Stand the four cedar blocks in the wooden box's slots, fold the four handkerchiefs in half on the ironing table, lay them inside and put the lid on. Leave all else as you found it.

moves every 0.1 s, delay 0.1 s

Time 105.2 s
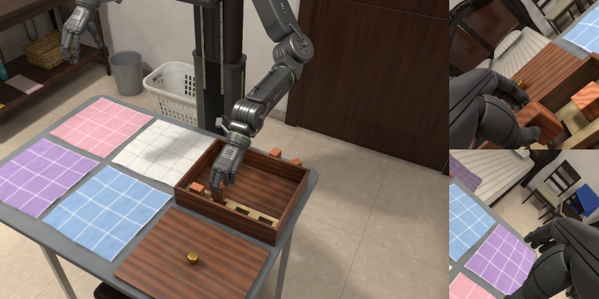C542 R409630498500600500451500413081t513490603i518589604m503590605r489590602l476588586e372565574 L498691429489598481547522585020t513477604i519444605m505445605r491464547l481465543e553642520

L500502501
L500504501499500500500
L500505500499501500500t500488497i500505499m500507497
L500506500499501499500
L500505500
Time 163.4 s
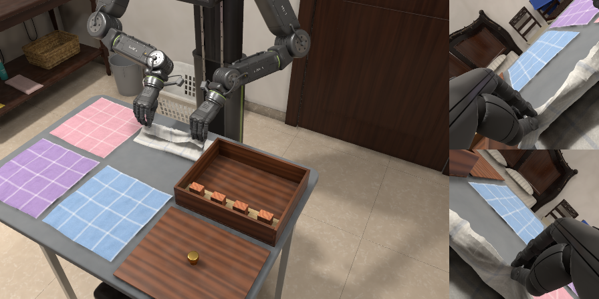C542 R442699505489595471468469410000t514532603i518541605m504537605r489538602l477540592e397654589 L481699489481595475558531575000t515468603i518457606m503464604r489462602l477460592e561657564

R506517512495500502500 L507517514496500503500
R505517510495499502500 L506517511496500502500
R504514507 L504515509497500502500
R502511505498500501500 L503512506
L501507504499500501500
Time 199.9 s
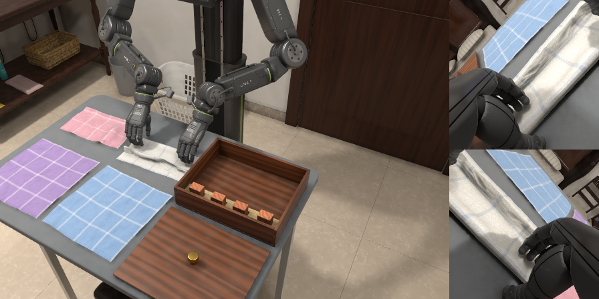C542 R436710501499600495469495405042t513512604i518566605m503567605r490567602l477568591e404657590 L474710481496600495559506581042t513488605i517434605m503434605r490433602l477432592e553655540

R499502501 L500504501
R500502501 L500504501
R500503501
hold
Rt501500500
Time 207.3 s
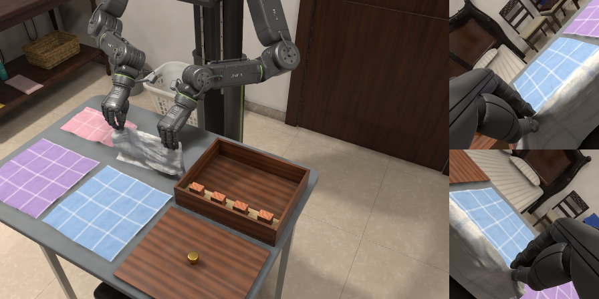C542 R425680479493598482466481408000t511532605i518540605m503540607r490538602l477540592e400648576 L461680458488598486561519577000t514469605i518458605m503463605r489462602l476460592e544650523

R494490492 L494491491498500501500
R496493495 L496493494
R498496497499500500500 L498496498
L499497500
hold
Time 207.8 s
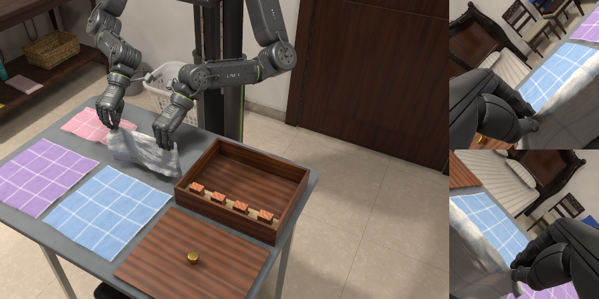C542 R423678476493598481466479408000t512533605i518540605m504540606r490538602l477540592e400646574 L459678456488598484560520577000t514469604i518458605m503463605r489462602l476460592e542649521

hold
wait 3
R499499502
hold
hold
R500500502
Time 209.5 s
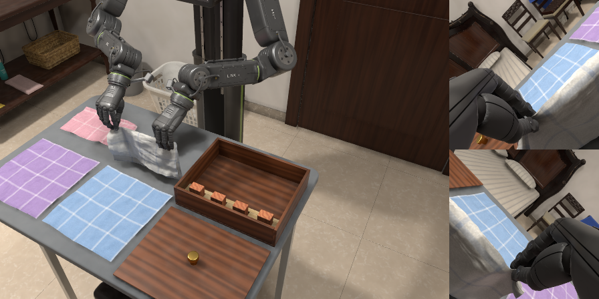C542 R424679477493598481466479408000t512533605i518540605m504540606r490538602l477540592e400647575 L460679456487598484560520577000t514469604i518458605m503463605r489462602l476460592e542649522

R505508512498500500500 L505508513498501501500
R506511515497500501500 L507512515497501502500
R507514517497500501500 L508515516497500502500
R509517518496500502500 L509517518496500503500
R509518518495500502500e501510516 L509518518496500503500
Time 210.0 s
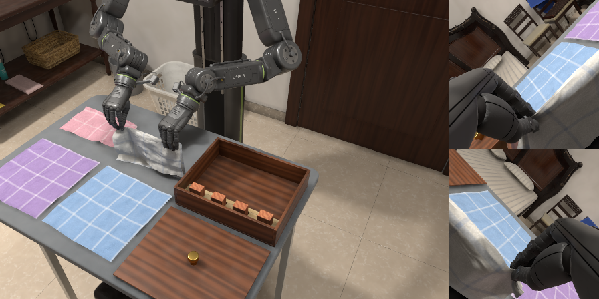C542 R427684483492597477466475409000t512533605i518540605m504540606r490538602l477540592e401652581 L463684462484597480560525576000t514469604i518458605m503463605r489462602l476460592e548652529

R509518518495500502500 L509518518496500503500
R509519518495500502500 L509518518496500504500
R509519518494500502500 L509519518495500504500
R509519518494500502500 L509519518495500503500
R509518519495500502500 L510518518495500503500
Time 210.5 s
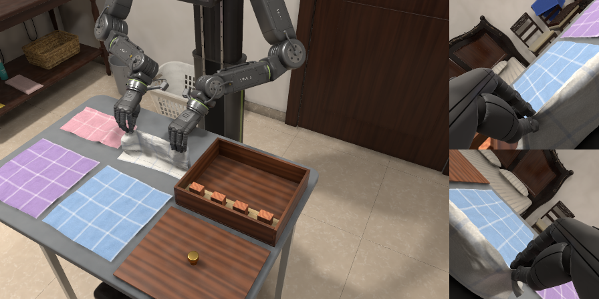C542 R431693490488594468467466412000t512533605i518540605m503540606r490538602l477540592e402656589 L467693470479594474559534574000t514469604i518458605m503463605r489462602l476460592e553655540

R509518519495500502500 L509518519495500503500
R509517519494500502500 L510517519495500504500
R509517519494500502500 L510517519495500504500
R510516519494500502500 L511516519495500504500
R510516520495500502500e505506515 L511516519496500503500
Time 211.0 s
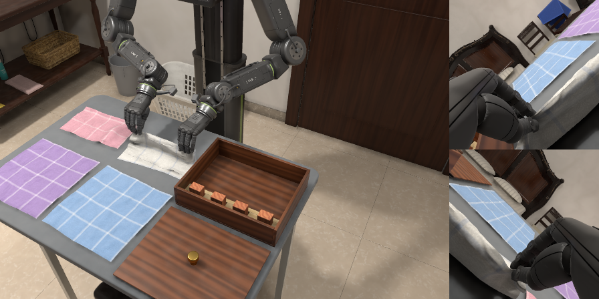C542 R435701498485591461468458415000t512533605i518540605m503540606r490538603l477540592e405661597 L471701478473590467557543571000t514469604i518458605m503463604r489462602l476460592e555658553

R510515519495500501500e504505513 L510515519496500503500
R509513518495500501500 L509513518496500503500
R508510517496500501500 L508510516496500502500
R507507514497500501500 L507507514497500502500
R505505512498500501500 L506505511
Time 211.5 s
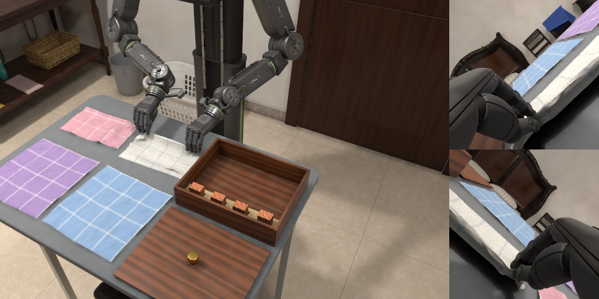C542 R439706505483588455469452418000t511535604i518540605m504537605r490538603l477540592e408663603 L475706485470587462555549568000t514469604i518458605m503463604r489462602l476460592e555660566

R504503508498500501500 L504503508499500501500
R502502505 L502501505
L501500503
hold
hold
hold
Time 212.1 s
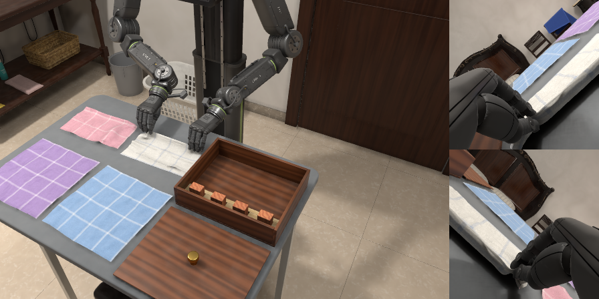C542 R440707507483587453470450419000t511536604i518540605m504537605r490538602l477540592e408663605 L477707487469587461554550567000t514469604i518458605m503463604r489462602l476460592e555660568

R500499502t507534479m501492494r500501500l499500500 Lt504464479m501508495r500499500
Rt505521489i498491495m500502498r499507501l498506501 Lt502476489i498510495m500498499r499492501l499494501
R500499503t502496499i500511501m499515501r498523502l497518502 L501499502t499501498i500491500m500485501r499481502l498481501
Rt502478501i500524501m499524501r499525500l500524501 L501498502500499500500t499518500i500478500m500470503r499473501l500475500
R501498502501500500500t503473502i500523500m499524502 L501498502t499523501i501478500m500475501r501482500
R501497502t501479501i500517499m501514500r502507498 L500497502501500499500t499518501i500483499r502493498l502491499
R501495502502500499500t500492500i500506499m501507499r501504499l502506498 L500496502502500499500t500507500i500494499m500496498r501496498l501495499
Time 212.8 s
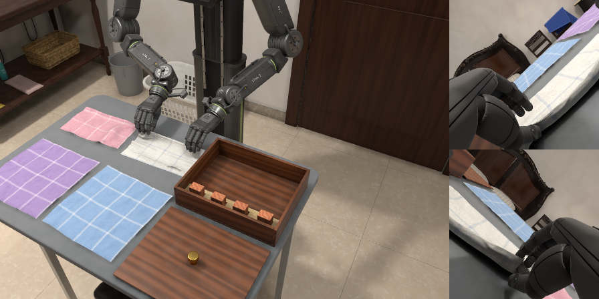C542 R440707508483587454470451418035t513516605i518563606m502562607r489563603l476564593e408664605 L477707487469587461554550568036t513485605i518437606m503435606r489436604l476435593e555660569

R500494502503500499500t500499500l501504499 L500494502502500498500t500501500r500497499l501497499
R500492501504500499500 L500492502503500498500
R500490501504500498500r500501500 L500490501503500497500
R500487500505500497500 L499486499505500496500
R499485498507500497500 L498484498506500495500e512491475
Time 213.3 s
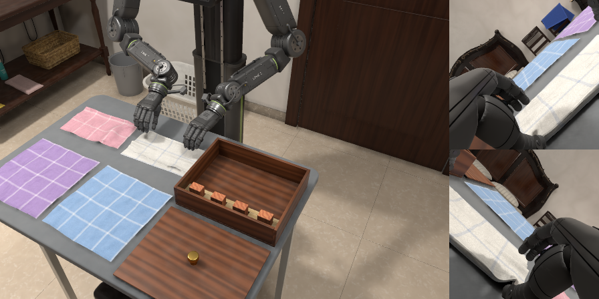C542 R441704508485590458469456416042t513512605i518567605m503566605r489566602l477568592e407663605 L477704487472589465555545570042t513488605i517433605m503433605r489434602l477432592e559658565

R497482495509500497500 L497481496507500495500
R496480493510500497500 L495480493508500494500
R494479491510500496500 L494480491509500493500
R493481490510500496500 L493481490508501493500
R494484490508500497500e494493482 L494485491507501494500
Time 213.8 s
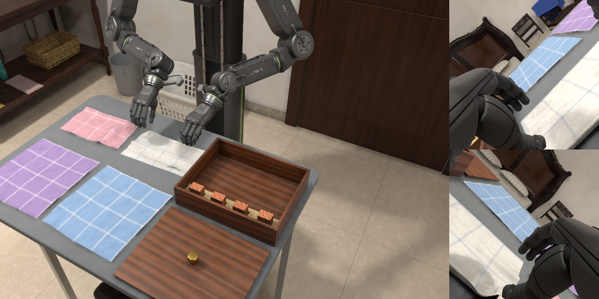C542 R439696505490595472467470411042t513512605i518567605m503566605r489567602l477568592e405661599 L476696484481595476559531575042t513488605i517433605m503433605r489434602l477432591e561654550

R496490493506500498500 L495489494506500496500
R498494496504500499500 L497493497
L499497500501500499500
L500499501
hold
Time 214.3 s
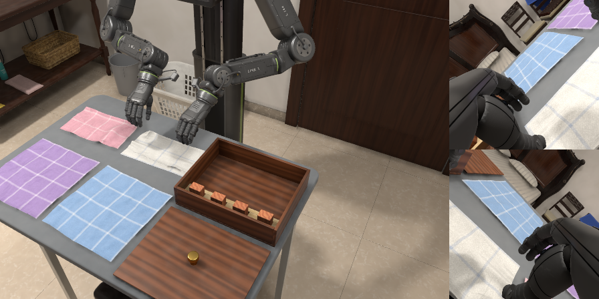C542 R438693503492598479466478409042t513512605i518567605m503566605r489567602l477568592e404659595 L474693482486597482560523576042t513488605i517433605m503433605r489434602l477432591e560653545

hold
B501500500
B507500500
B519500500
B532501501
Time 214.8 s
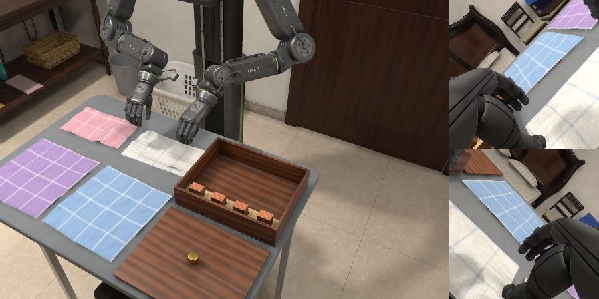C542 R437692502492597479466477409042t513512605i518567605m503566605r489567602l477568592e402659592 L474692481486597482560523576042t513488605i517433605m503433605r489434602l477432591e558653541

R497502497 B542501501
B548501501
B549501500
B546502500
B539501500
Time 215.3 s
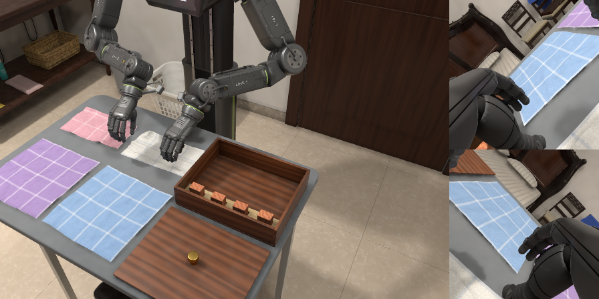C542 R425693479492598480466478408042t513512605i518567605m503566605r489567602l477568592e391659570 L462693459486597482560523576042t513488605i517433605m503433605r489434602l477432591e547653520

B529501501
B516500501
hold
hold
hold
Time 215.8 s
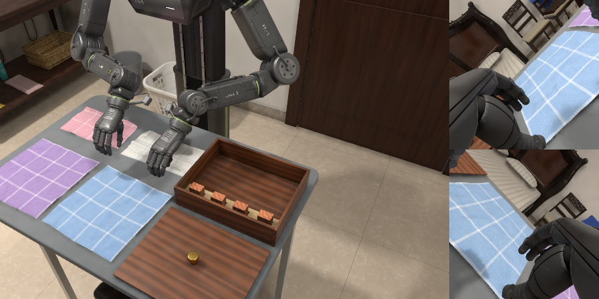C542 R421693470492598479466478408042t513512605i518567605m503566605r489567602l477568592e387659563 L458693450486597482560523577042t513488605i517433605m503433605r489434602l477432591e544653513

hold
hold
hold
hold
hold
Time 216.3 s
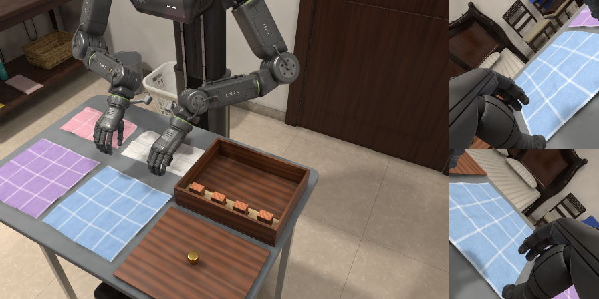C542 R421693470492598479466478408042t513512605i518567605m503566605r489567602l477568592e387659563 L458693450486597482560523577042t513488605i517433605m503433605r489434602l477432591e543653513

hold
hold
hold
R497501496501500500500 L497501495501500499500
R493502490502500499500 L493502490
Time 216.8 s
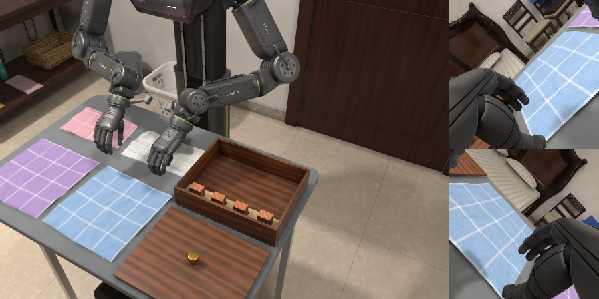C542 R421693471492598479466478408042t513512605i518567605m503566605r489567602l477568592e387659562 L458693450486597482560523577042t513488605i517433605m503433605r489434602l477432591e543653513

R488504481503501498500 L489504481503501498500
R484506474504501498500 L485506473504501497500
R482508469506501498500 L482507467505501496500
R481508466506501498500 L480507465505501495500
R480508466506501497500 L480507464505501495500
